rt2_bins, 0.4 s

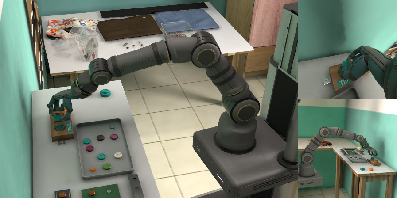R 643 -134 58, 38 26 -89, 55 -83 0, 11, tips 14 22 91, 14 55 92, 5 37 54. Base. Camera 758 931 847, -30 -76 -57, -93 37 0

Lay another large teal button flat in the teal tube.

0 128 129 124 128 128 128 232 128 128 128 128 128 128 128 128 129 128 128 128
